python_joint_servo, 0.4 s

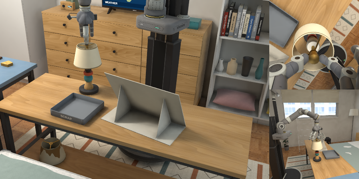R joints -36 57 -75 98 29 88 60, 578 -126 340, -3 -3 -100, -73 -68 4, 22, tips 0 -24 176, 30 95 176, 0 21 178, -30 96 176. Torso joints 831. Base. Camera 1821 1106 940, -72 -51 -47, -59 81 3
arm.servo_j([-0.633, 1.001, -1.311, 1.712, 0.512, 1.528, 1.049])
arm.gripper.move(0.022)
arm.move_thumb(0.000, -0.024, 0.176)
arm.move_index(0.030, 0.095, 0.176)
arm.move_middle(0.000, 0.021, 0.178)
arm.move_ring(-0.030, 0.096, 0.176)
torso.move(0.831)
base.move(0.000, 0.000, 0.000)

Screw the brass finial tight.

arm.servo_j([-0.642, 1.184, -1.480, 1.692, 0.588, 1.790, 1.736])
arm.gripper.move(0.007)
arm.move_thumb(0.000, -0.012, 0.172)
arm.move_middle(0.000, 0.003, 0.171)
